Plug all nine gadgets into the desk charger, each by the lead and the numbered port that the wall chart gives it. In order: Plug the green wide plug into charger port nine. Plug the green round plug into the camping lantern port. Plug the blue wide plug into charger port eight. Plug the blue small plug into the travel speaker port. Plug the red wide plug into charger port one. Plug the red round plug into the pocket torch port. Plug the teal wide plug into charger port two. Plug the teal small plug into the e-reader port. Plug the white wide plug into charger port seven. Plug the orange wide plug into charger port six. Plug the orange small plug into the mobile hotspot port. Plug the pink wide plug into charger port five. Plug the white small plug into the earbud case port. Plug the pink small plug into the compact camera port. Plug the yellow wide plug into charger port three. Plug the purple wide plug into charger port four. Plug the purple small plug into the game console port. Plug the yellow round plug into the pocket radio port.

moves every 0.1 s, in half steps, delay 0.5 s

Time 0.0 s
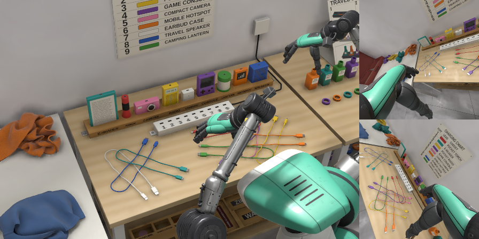C541 R602737587500600500418500557096t515488623i521606624m504606625r487607622l472604602e664749535 L531742502500600500583500444096t515512623i521394624m504394625r487393622l472396602e513740426

hold
R501494499 L501494499
R504482496e505496514 L504482496501500501500e504484496
R507468496501500501500e512486522 L507466496e507468493
R509454495e516468520 L509452495e507454493
R507446496501500501500e512454513 L507446496e507452499
R503438497e505444509 L503438497501500501500e510450502
R500446500e507446504 L499446499e508454500
R499454501e510450502 L497454500e507458499
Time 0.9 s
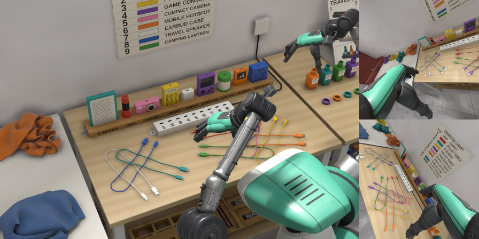C541 R602735587500600500418500557096t515488623i521606624m504606625r487607622l472604602e664749536 L531740501500600501583500444096t515512623i521394624m504394625r487393622l472396602e514739426

R500458500e511452503 L499458501e506460497
R500456500e510452502 L500456500e507458499
R500458500e511454500 L500460500e506460497
R497460500e511452500 L499460499e504462499
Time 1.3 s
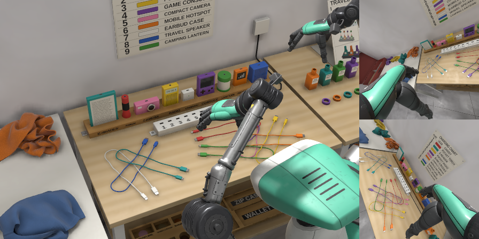C541 R604723586499600501418499557096t515488623i521606624m504606625r487607622l472604602e667740539 L533727501499600501582502443096t515512623i521394624m504394625r487393622l472396602e516729425

R497460500e511452500 L497460500e504460499
R499458501e508450500 L499458501e507458499
R499460501e508452500 L499462501e507460499
R499458501e506452500 L499460501499500499500e506462500
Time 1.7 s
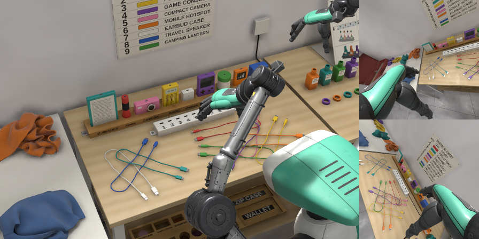C541 R604714586499600501418499557096t515488623i521606624m504606625r487607622l472604602e668730539 L532719501499600501582501443096t515512623i521394624m504394625r487393622l472396602e517721425

R497458503500500500500e504452502 L496460501e507462502
R496462504e504452502 L494462503e506464500
R494472503499500499500e507460504 L497472503e503468497
R496484501e507474507 L497484503500500500500e500476497
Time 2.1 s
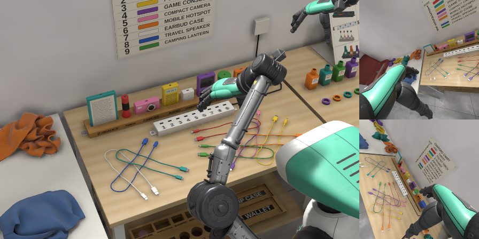C541 R603706586500600501418499557096t515488623i521606624m504606625r487607622l472604602e670719539 L532710501499600501582501443096t515512623i521394624m504394625r487393622l472396602e518712425

R497496503e503490506 L497496503
Re500500503
hold
hold
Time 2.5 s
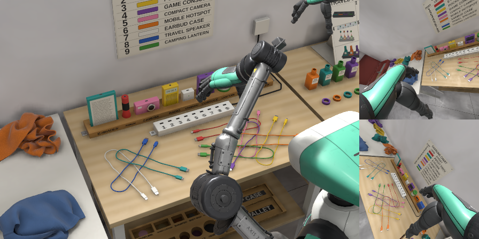C541 R603698587500600501417499556096t515488623i521606624m504606625r487607622l472604602e671710539 L531703501500600501582500443096t515512623i521394624m504394625r487393622l472396602e520705425

L501496499500500500500
hold
R499500499499502501500
R494508500496504501500
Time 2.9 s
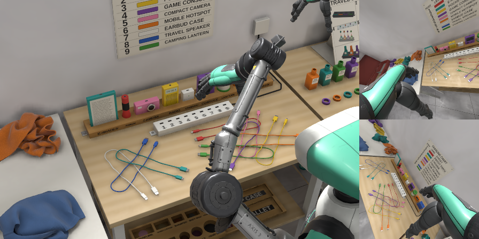C541 R602697588501600500417500556096t515488623i521606624m504606625r487607622l472604602e672706540 L531702502500600500582500443096t515512623i521394624m504394625r487393622l472396602e519702424

R492520500494508503500
R489532500491510505500
R486544499488514508500e518524505
R486556502486518508500e521528505 L501498499
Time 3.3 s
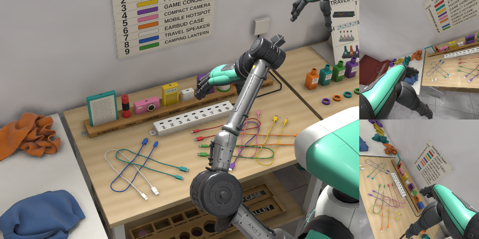C541 R602697587500600500417500557096t515488623i521606624m504606625r487607622l472604602e672706540 L531702502500600500582500443096t515512623i521394624m504394625r487393622l472396602e519702424

R488562505484520509500e521534508
R491568514483518511500e519542512
R498570524483518511500e518548513
R503574533483518508500e514550515
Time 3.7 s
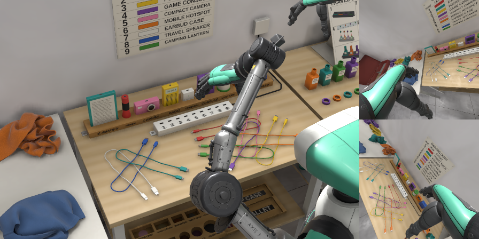C541 R600702587497600495421501561096t515488623i521606624m504606625r487607622l472604602e673709541 L531702502500600500582500443096t515512623i521394624m504394625r487393622l472396602e519702424

R501578537484516506500e509554516
R493584534484514506500e506558519
R479588528484512506500e501562521
R465590519486508505500e492560524
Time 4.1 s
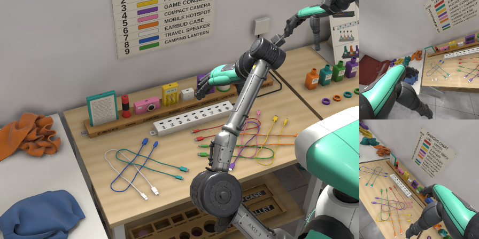C541 R597715589489598485429503571096t515488623i521606624m504606625r487607622l472604602e677716543 L531702502500600500582500443096t515512623i521394624m504394625r487393622l472396602e519702424

R450592508487506504500e481556526
R434588499489502502500e475556529
R420586487490498501500e465550533
R408574474493494501500e456540530
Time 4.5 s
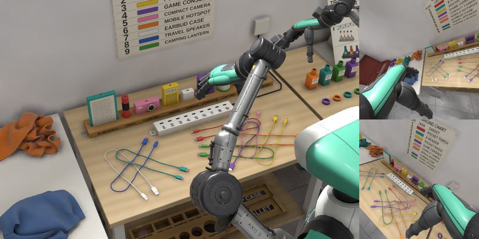C541 R597732595482595475437509578096t515488623i521606624m504606625r487607622l472604602e680727546 L531702502500600500582500443096t515512623i521394624m504394625r487393622l472396602e519702424

R401572461496492498500e451534529 Le500500497
R396560452499490499500e447524531
R392548442504488499500e441516528
R395544434507486496500e437504526
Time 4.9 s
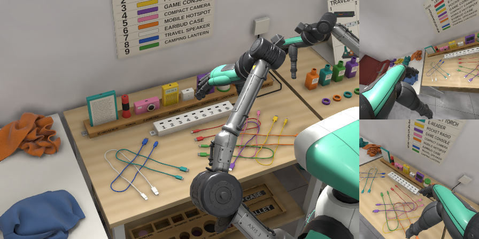C541 R585750596478592466440514578096t515488623i521606624m504606625r487607622l472604602e676739551 L531702502500600500582500443096t515512623i521394624m504394625r487393622l472396602e519702424

R403536431512484495500e438496522
R411530430514484495500e440486518
R420526432517486495500e444480514
R430520437519486496500e449472509
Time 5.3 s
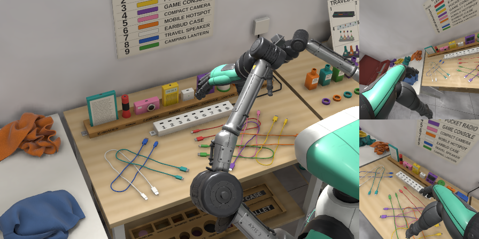C541 R565764588481591463435517574096t515488623i521606624m504606625r487607622l472604602e666746558 L531702502500600500582500443096t515512623i521394624m504394625r487393622l472396602e519702424

R443520441520488495500e449470507
R451516450520488495500e452468504
R459514456520490495500e459462500
R469512463520490495500e466464499
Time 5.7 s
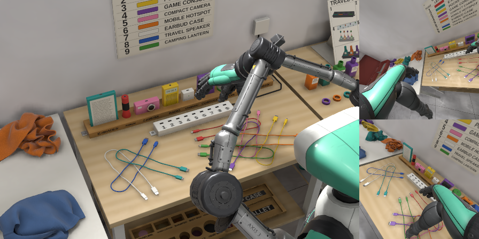C541 R546771574489594468428514567096t515488623i521606624m504606625r487607622l472604602e653746562 L531702502500600500582500443096t515512623i521394624m504394625r487393622l472396602e520702424

R476508471520492495500e470464498
R484512477517494495500e475472493
R486504485514494498500e482468492
R492506488511496498500e483474494
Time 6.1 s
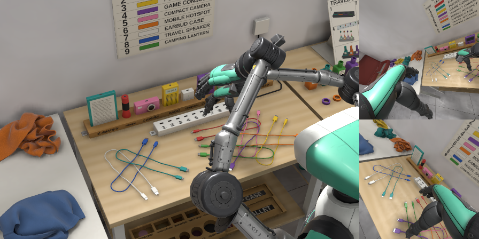C541 R535776563495598481422508562096t515488623i521606624m504606625r487607622l472604602e643740564 L531702502500600500582500443096t515512623i521394624m504394625r487393622l472396602e520702424

R496504493510498499500e487484495
R496498496507498499500e492488497
R500502497504498499500
hold
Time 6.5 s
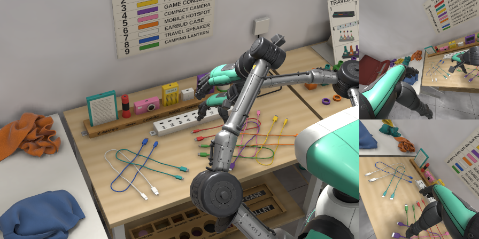C541 R530778558499600493419503559096t515488623i521606624m504606625r487607622l472604602e636733563 L531701502500600500582500443096t515512623i521394624m504394625r487393622l472396602e520702424

hold
hold
B500500499
B502498491
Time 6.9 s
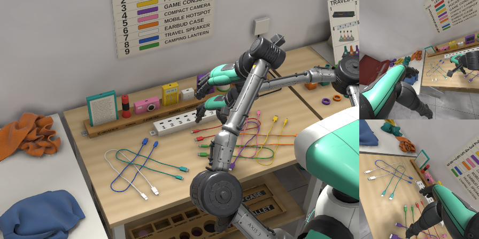C541 R529779557500600500418500557096t515488623i521606624m504606625r487607622l472604602e634729562 L531702502500600500582500443096t515512623i521394624m504394625r487393622l472396602e520702424

B505495478
R500500503 B508492463
B510489450
B513486438
B515483430
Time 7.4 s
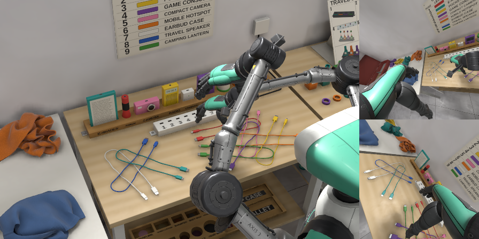C541 R530779557500600500418500557096t515488623i521606624m504606625r487607622l472604602e634729562 L531702502500600500582500443096t515512623i521394624m504394625r487393622l472396602e520702424

B515482424
B515482422
B515482422
B515483427
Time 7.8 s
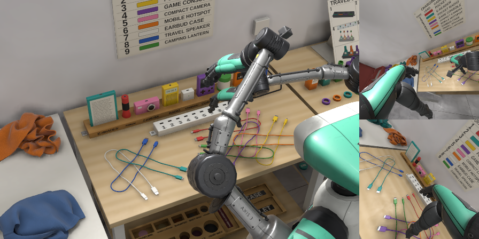C541 R543779571500600500425500566096t515488623i521606624m504606625r487607622l472604602e645729564 L538702516500600500575500434096t515512623i521394624m504394625r487393622l472396602e518702437

B514485434
B512488445
B509490458
B505494472
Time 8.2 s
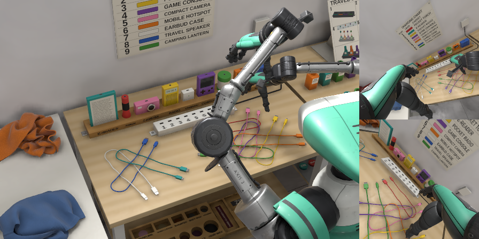C541 R573779594500600500441500580096t515488623i521606624m504606625r487607622l472604602e670729564 L556702541500600500560500420096t515512623i521394624m504394625r487393622l472396602e520702467

hold
hold
hold
hold
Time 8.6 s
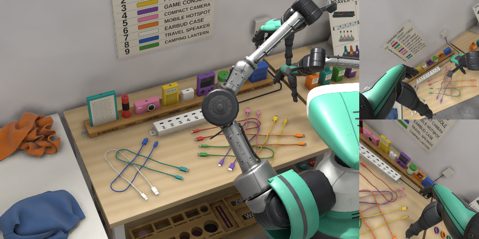C541 R600779607500600500456500590096t515488623i521606624m504606625r487607622l472604602e692729561 L575702558500600500545500411096t515512623i521394624m504394625r487393622l472396602e526702493

hold
hold
hold
hold
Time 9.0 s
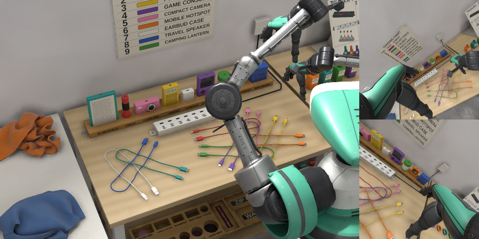C541 R606779608500600500459500591096t515488623i521606624m504606625r487607622l472604602e698729559 L579701560500600500541500409096t515512623i521394624m504394625r487393622l472396602e529702499

hold
hold
hold
Rm500499500
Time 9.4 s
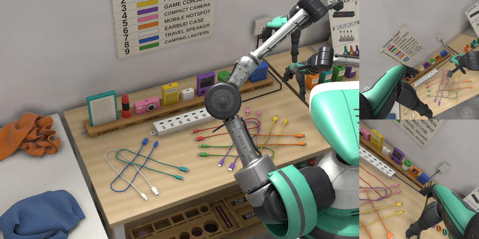C541 R606779608500600500459500591096t515488623i521606624m504606625r487607622l472604602e698729559 L579702560500600500542500409096t515512623i521394624m504394625r487393622l472396602e529702499

Ri498500500m500485500r500492501l500499501
Ri496500500m500453485r500462496l502480507
Ri495500500m501446465r502438471l505448498
Rm502460454r502448450l507439471
Ri498500500m502484466r503476452l505461452
Rl502488465
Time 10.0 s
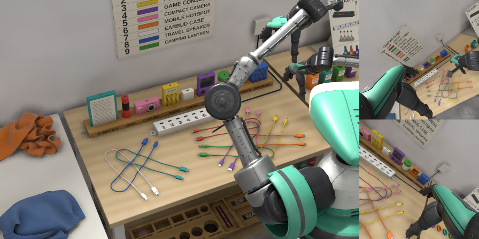C541 R606779608500600500459500591096t515488623i521606624m504606625r487607622l472604602e698729559 L579702560500600500542500409096t515512623i521394624m504394625r487393622l472396602e529702499

Rm501499495l500500484
hold
R499502499500496500500t500505501i500495501m500500499l500501497 L494504500t500495501i500505501m500506500r500506500l500504502
R496504493500490500500t500511502i500489502 L487514501t500489501i500511501m500511500r500511500l500508504e482500487
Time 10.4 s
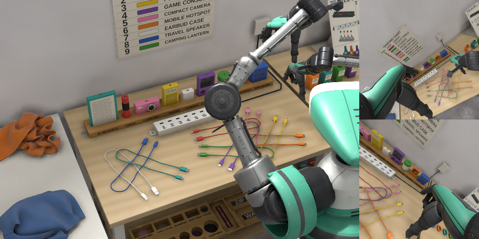C541 R606779608500600500459500591074t515488623i516604624m505548591r489544592l477550598e698729559 L579702560500600500542500409096t515512623i521394624m504394625r487393622l472396602e529702499

R491510487500480500500t500512501i500488501 L474532502t500489501i500512501m500512500r500512500l500507504e466500472
R487516480500468500500t500511499i500487495 L459550503t500488500i500512500m500512500r500512500l500505502e450504461
R483524472500454500500t500510493i500489489 L442570505t500488500i500511500m500512500r500512500l501506503e439512455
R479526468500444500500t500511486i501488483 L430584507t500488500i500511500m500512500r500512500l501508503e431530458
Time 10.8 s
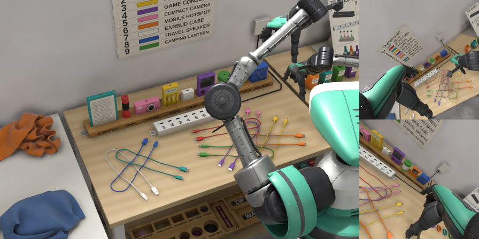C541 R606779608500600500459500591072t515488623i515606624m507544575r490540567l478538561e698729559 L579702560500600500542500409096t515512623i521394624m504394625r487393622l472396602e529702499

R476530465499440499500t501511484i501490487 L425592507t500488500i500511500m500512500r500512500l500512502e430548466
R476532465499440499500t501510489i501490494 L423594509t500489500i500511500m500512500r500512500l500514501e433558469
R476532465499438501500t501512495i501490499 L423594509t500490500i500512500m500512500r500512500l500511500e439558467
R474532464499438501500t500510498i501488500 L422594507t500491500i500508500m500510500r500507500l500511500
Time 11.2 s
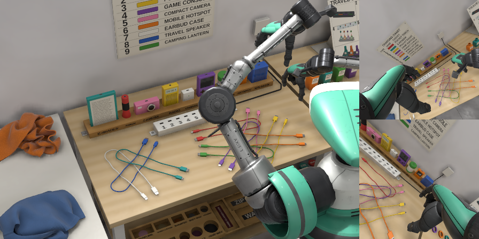C541 R604781606500600500447500585051t515501624i515590624m506544574r490540567l478539560e699730558 L574708560500600500542500409076t515499624i521409626m504408625r488407622l472404606e523702494

R476530462499438501500t501510499i501495500 L423594506t500492500i500506500m500505500r500505500l500509500
R476530462500438500500i501495500 L423594506t500497500i500504500m500503500r500503500l500504500
R476532465500438500500t501505500 L423594509t500501500i500502500m500501500l500503500
R476532465500438500500t500496500r500500499 L423594509t500496499i500504499m500502499
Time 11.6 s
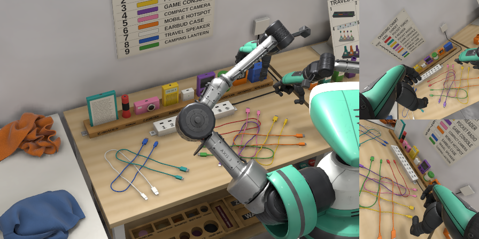C541 R600787599501600500418501557029t516516608i517575608m506544574r490540567l478539560e700733559 L559726562500600500542500409046t515484624i521423626m504423625r488423622l473418609e509711487

R474538464499438501500t500499499i501495498m500500498r500501498l501500498 L423594509499500501500t500498500i500500499m500501500
R475546461499438501500t500501500i499500500m499500500r500501500l501500500e458522520 L423592506t500495499i500502499m500501500
R475556461500442500500t500504500i499501500m500500501r500500501 L426588506t500500501i500498500m500499500
R474558464500448500500t500501500i499500500m500500501r500500501 L436578505t500501500i500499501
